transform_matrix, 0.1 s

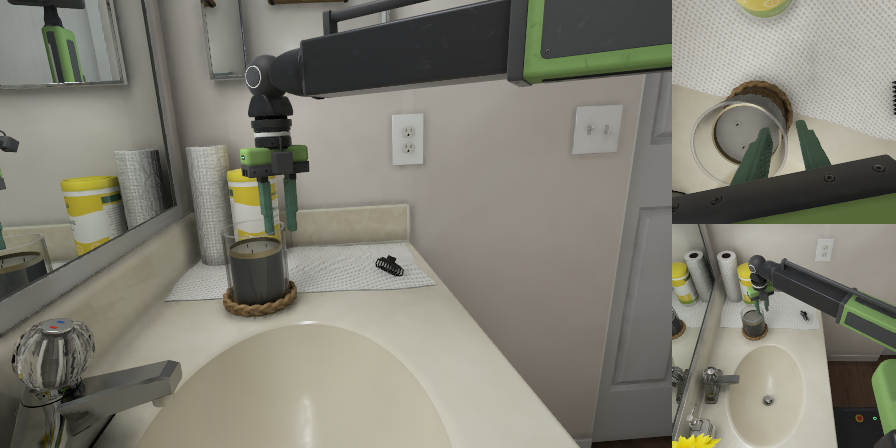R 504 632 942, 0 0 -100, 45 -89 0, 32. Camera -162 556 1111, 97 -4 -25, -5 -100 -5
matrix: 0.895 0.446 0.002 0.504 0.446 -0.895 -0.001 0.632 0.001 0.001 -1.000 0.942; gripper: 0.032

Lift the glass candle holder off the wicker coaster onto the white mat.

matrix: 0.895 0.446 0.002 0.504 0.446 -0.895 -0.002 0.632 0.001 0.003 -1.000 0.935
